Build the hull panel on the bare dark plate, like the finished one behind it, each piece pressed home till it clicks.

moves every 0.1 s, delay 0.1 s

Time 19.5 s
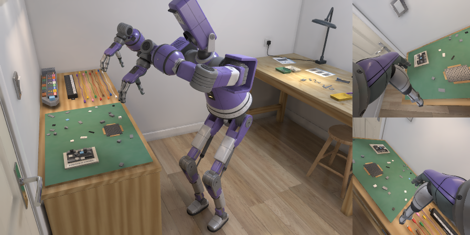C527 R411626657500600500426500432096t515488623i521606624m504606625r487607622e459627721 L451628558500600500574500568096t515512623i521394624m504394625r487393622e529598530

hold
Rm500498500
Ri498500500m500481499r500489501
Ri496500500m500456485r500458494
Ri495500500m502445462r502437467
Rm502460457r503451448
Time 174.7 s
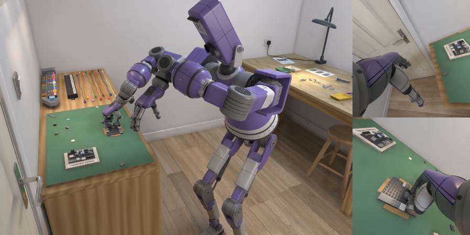C527 R417684588500600500405500468000t517536606i519556608m507544574r490541566e475612659 L474628496500600500572500569096t515512623i521394624m504394625r487393622e552598470

Rt500502500i501496500
Rt500503500
R501500501t500504500
R504501501t500504500
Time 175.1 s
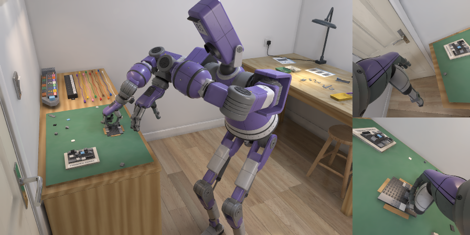C527 R417684588500600500405500468000t517538607i520552608m507544574r490541566e475612659 L474628496500600500572500569096t515512623i521394624m504394625r487393622e552598470

R507504501t500505500
R506509500t500502498i500497498m500500499r500500499
R503515500m500500497r500500497
R502521500t501506496i501492496
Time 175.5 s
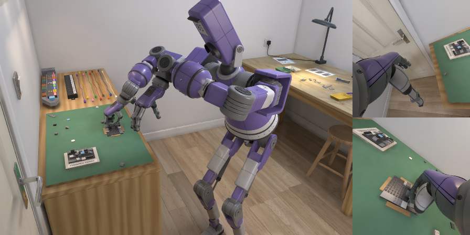C527 R419685588499600499405499468000t517541606i519552607m507544574r490541565e476611660 L474628496500600500572500569096t515512623i521394624m504394625r487393622e552598470

R502524501t502512494i502488494m500500497r500500497
R503524502t503515493i503487493m500500497r500500497
Rm500500497
R504523501i502487494m500500497r500500497
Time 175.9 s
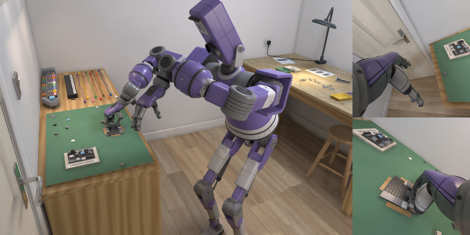C527 R418686588497600497405496468000t517540603i520551604m507544570r490541561e476612660 L474628496500600500572500569096t515512623i521394624m504394625r487393622e552598470

Rm500500497
R504521501t502514494i502487495r500501498
R504510501t501510496i501491497m500500501r500500501
R504499501t500498503i499501504m499500508r500499508
R502497503t500501503i499500503
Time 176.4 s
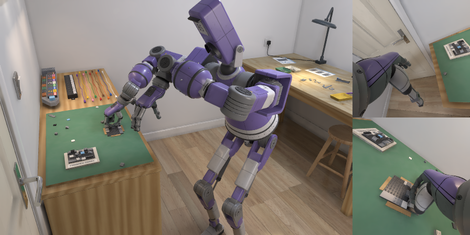C527 R419686589499600498405498468000t517541604i520551605m507544568r490541559e476611660 L474628496500600500572500569096t515512623i521394624m504394625r487393622e552598470

R501499505t500503502r500500505
R500507504t500503499i500498499m500500501
R500514502t502509494i502491494m500500498r500500498
R500519502t503514490i503487492m500500497r500500497
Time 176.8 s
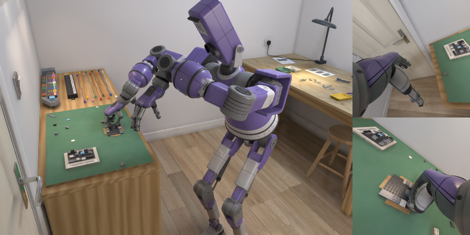C527 R419685590499600499405499468000t517540607i519551606m506543574r490540566e477611660 L474628496500600500572500569096t515512623i521394624m504394625r487393622e552598470

R501523502t503516491i503486493m500500497r500500497
R502523502m500500497r500500497
Rm500500497r500500497
Rm500500497r500500497
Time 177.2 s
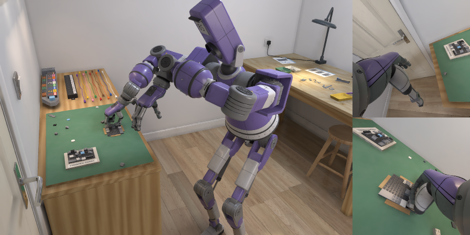C527 R419686590497600498405497468000t518539605i520551604m506544570r490540562e476611660 L474628496500600500572500569096t515512623i521394624m504394625r487393622e552598470

Rm500500497r500500497
R502520502t502516493i502487495
R501508502t501511495i501492497m500500501r500500501
R502496501t501503499i500501501m500500505r500500505
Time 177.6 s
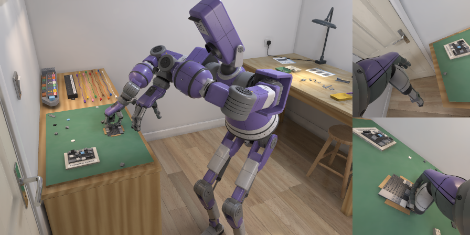C527 R419686590498600498405497468000t518539605i520551605m506544567r490540559e477611660 L474628496500600500572500569096t515512623i521394624m504394625r487393622e552598470

R501492500502499498500t500491501i498513502m500500506r500499506
R501490497501497500500t500488502i498515502m500500505r500500505
R503490491500492500500t500489503i498512502m500500503
R504491483500487500500t500495501
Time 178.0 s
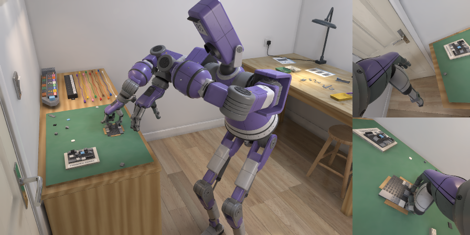C527 R420683589500600500406500465008t518531606i518563607m506543573r490540565e477610661 L474628496500600500572500569096t515512623i521394624m504394625r487393622e552598470

R505493474500480500500t500498500
R508496466500474500500
R509498462500470500500
R509499460500468500500
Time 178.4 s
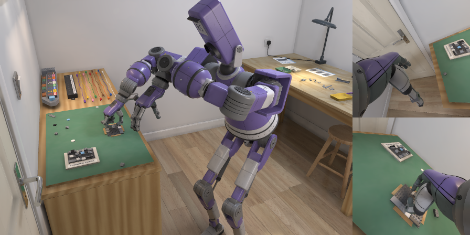C527 R422680578500600500421500439012t518528607i518566608m506543574r490540566e475612659 L474628496500600500572500569096t515512623i521394624m504394625r487393622e552598470

R509500459500467500500
R509500459499468500500
R510501459500467500500e480516474
R510500460500467500500e479514469
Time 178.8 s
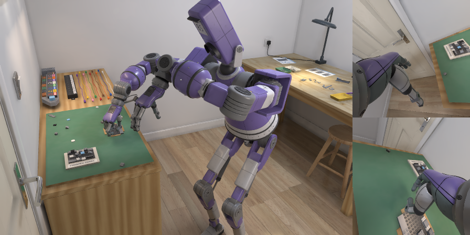C527 R426680561500600500457500410012t518528607i518566608m506543574r490540566e468618651 L474628496500600500572500569096t515512623i521394624m504394625r487393622e552598470

R509499459500467500500e479514465
R509500460500468500500e480516461
R509501459500468500500e481514457
R510501459499467500500
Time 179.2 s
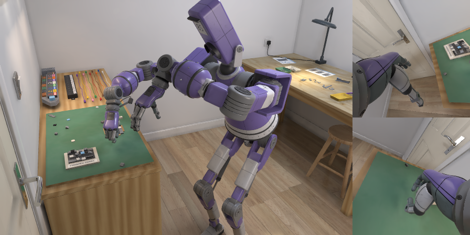C527 R431680544501600500502500400012t518528607i518566608m506543574r490540566e460624637 L474628496500600500572500569096t515512623i521394624m504394625r487393622e552597470

R510500459499467501500
R510500460500467501500
R509500459500467501500
R509500459500468500500
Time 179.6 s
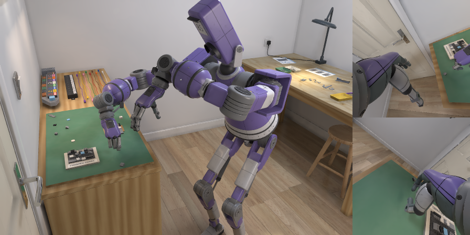C527 R435680527500600500548500412012t518528607i518566608m506543574r490540566e454630616 L474628496500600500572500569096t515512623i521394624m504394625r487393622e552598470

R509500460500469500500
R509501461500469501500
R507502466500473501500
R506503473500479501500
